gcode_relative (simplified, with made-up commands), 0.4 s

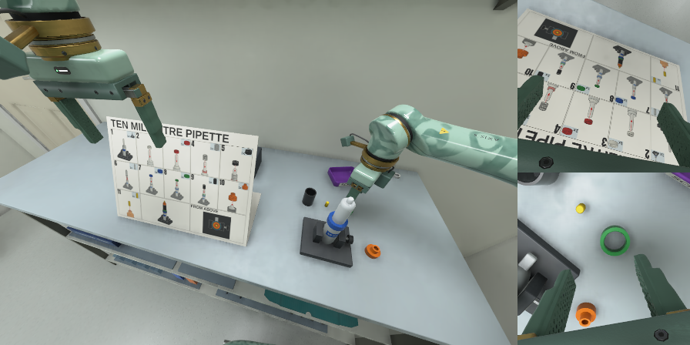R 514 -230 96, 0 0 -100, 75 -66 0, 58. L 413 261 320, 0 0 -100, 1 100 0, 110. Base. Camera 187 9 484, 71 7 -70, 10 -99 0

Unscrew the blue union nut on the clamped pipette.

T1 G91 G1 X-31.3 Y23.7 Z50.2 A0.1 B-0.4 C-43.0 S57.6
